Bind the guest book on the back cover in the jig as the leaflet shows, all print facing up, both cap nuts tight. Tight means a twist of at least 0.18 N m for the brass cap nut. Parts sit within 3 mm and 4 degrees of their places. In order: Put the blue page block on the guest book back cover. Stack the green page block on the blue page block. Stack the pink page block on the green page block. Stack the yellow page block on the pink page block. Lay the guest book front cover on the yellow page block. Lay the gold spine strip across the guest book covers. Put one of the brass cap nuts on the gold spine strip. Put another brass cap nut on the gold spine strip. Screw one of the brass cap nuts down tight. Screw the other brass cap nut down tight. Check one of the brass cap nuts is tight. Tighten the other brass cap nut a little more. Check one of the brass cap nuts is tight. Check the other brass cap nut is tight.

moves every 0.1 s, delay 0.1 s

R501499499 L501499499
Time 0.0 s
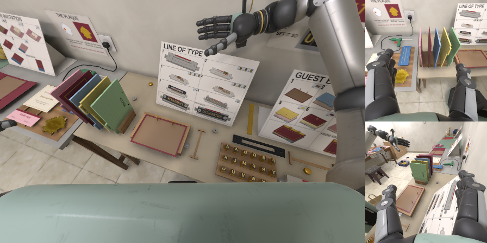C558 R523553363404526492492503600126t500425645i523574647m500574647r477574647e620564304 L380566299532545583592507461126t500576645i523426647m500426647r477426647e385571180 E500558

B499503504
B497510515
B494520530
B490530544
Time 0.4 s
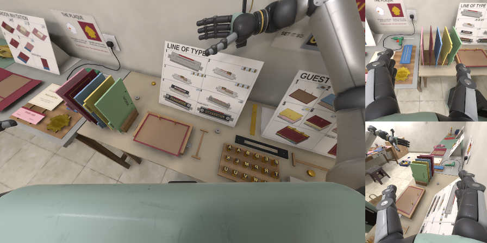C558 R523554363404526492492503600126t500425645i523574647m500574647r477574647e618564303 L379566299532545583592507461126t500576645i523426647m500426647r477426647e383571179 E499558

B487538555
B485544564
B484547569
B483546570
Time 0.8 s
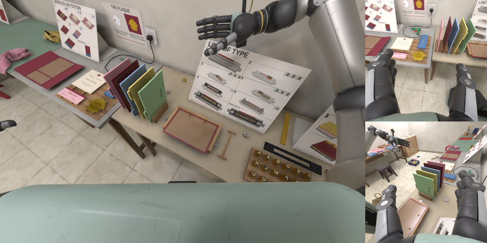C558 R523553363404526492492503600126t500425645i523574647m500574647r477574647e625564301 L380566299532545583592507461126t500576645i523426647m500426647r477426647e387571183 E500558

B483546570
B485542563
B488537555
B490529545
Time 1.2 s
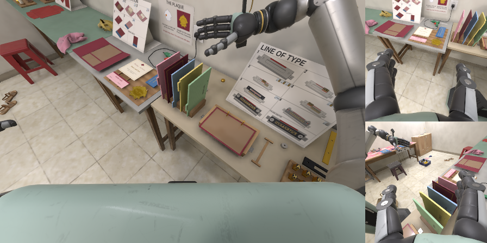C558 R523553363404527492492503600126t500425645i523574647m500574647r477574647e625564302 L380566299532545583592507461126t500576645i523426647m500426647r477426647e387571183 E500558

B493520531
R504500499 B497510515
hold
hold
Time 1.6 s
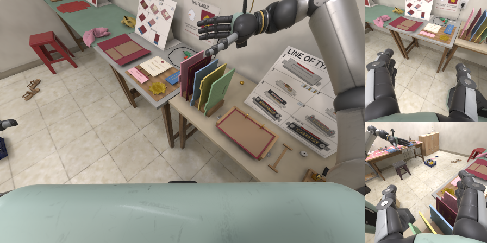C558 R524553363404527492492503600126t500425645i523574647m500574647r477574647e621564304 L381566300532545583592507461126t500576645i523426647m500426647r477426647e386571180 E500558

hold
hold
hold
hold
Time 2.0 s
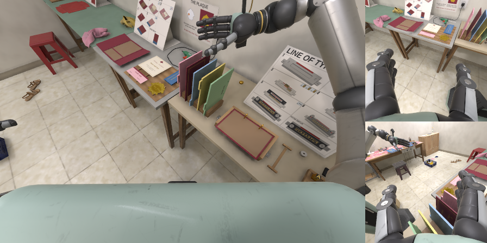C558 R523553363404526492492503600126t500425645i523574647m500574647r477574647e620564304 L380566299532545583592507461126t500576645i523426647m500426647r477426647e385571180 E500558

L501499499
hold
hold
hold
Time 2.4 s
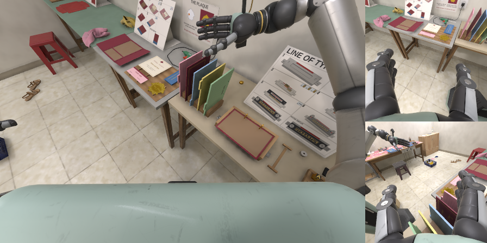C558 R523554363404526492492503600126t500425645i523574647m500574647r477574647e620564304 L380566299532545583592507461126t500576645i523426647m500426647r477426647e385571180 E500558

E490495
E465484
E435470
E414461
E414461
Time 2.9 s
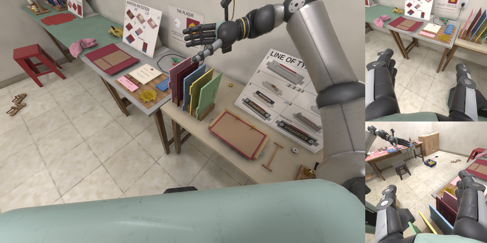C554 R501555363407526476476503597126t500425645i523574647m500574647r477574647e606565321 L370567276517545588597507477126t500576645i523426647m500426647r477426647e396572159 E490553

E436471
hold
hold
hold
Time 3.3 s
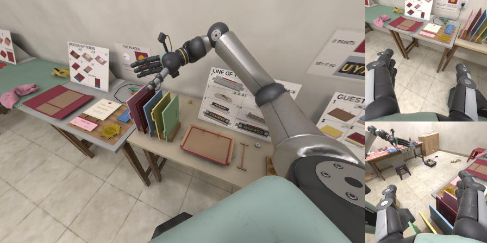C547 R468557356416526453452503588126t500425645i523574647m500574647r477574647e581567343 L364570239494545589600507503126t500576645i523426647m500426647r477426647e419574132 E475547

hold
hold
hold
R503499500 L501499500500501501500
R511501502502502499500 L501498507500505508500t500496500i500504500m500504500r500504500
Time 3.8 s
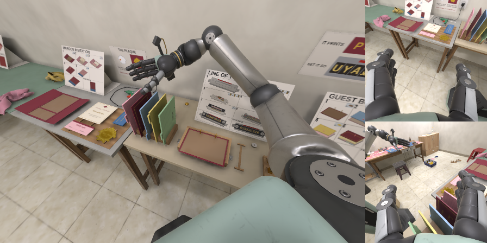C546 R466557355417526451450503587126t500425645i523574647m500574647r477574647e579567344 L364570236493545589600507504126t500576645i523426647m500426647r477426647e420574131 E474546

R521502506504504497500 L500498516499510517500t500493500i500508500m500508500r500508500
R533504510505506495500 L500497524499515526500t500490500i500510500m500510500r500510500
R542505512506507493500e536486487 L500496531499519533500t500489500i500510500m500510500r500510500
R548506512507508492500e543481482 L501496535499521537500t500491500i500510500m500510500r500510500
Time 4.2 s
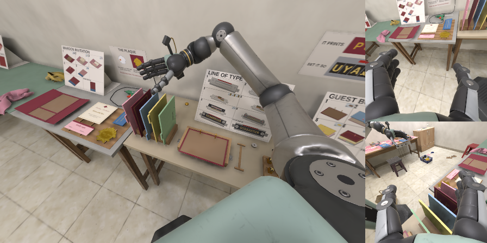C546 R476559359415534459457501590126t500425645i523574647m500574647r477574647e586566342 L363569245495544590592536487115t500568645i523435647m500435647r477435647e416572132 E474546

R550506511507509493500 L501496536499522538500t500492500i500511500m500511500r500511500
R550506508506509493500 L503496535500522539500t500494500i500511500m500511500r500511500
R549506505505509493500 L505496535501522539500t500494500i500511500m500511500r500511500e474490515
R551507503504509493500 L507496536501523539500t500493500i500511500m500511500r500511500e472491518
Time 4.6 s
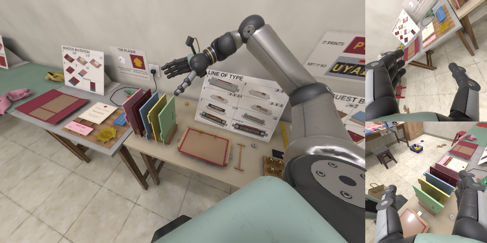C546 R497562364415546475469496595126t500425645i523574647m500574647r477574647e604560333 L364567261500544590548579462093t500559646i523448647m500448647r477448647e404567137 E474546

R551507501504509493500 L509497536501523539500t500492499i500511500m500511500r500511500
R550507498503509493500 L511498535502522538500t500491499i500511500m500511500r500511500
R550507495502509494500 L513498534503522538500t500491500i500512500m500512500r500512500
R550508491502509495500 L516498534504522539500t500490500i500512500m500512500r500512500
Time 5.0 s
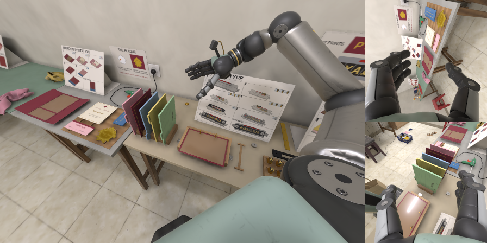C546 R520566365418556490483493598126t500425645i523574647m500574647r477574647e620555319 L368566277506543590482589458072t500550645i523461647m500461647r477461647e392562145 E474546

R549508488501509495500 L517498532504521539500t500490500i500512500m500512500r500512500
R549509485501510495500 L519499532504522539500t500490500i500512500m500512500r500512500e479492524
R547510482500510496500 L520500531505522538500t500490500i500512500m500512500r500512500e479494525
R545511479500511497500 L522501530506522539500t500489500i500511500m500511500r500511500
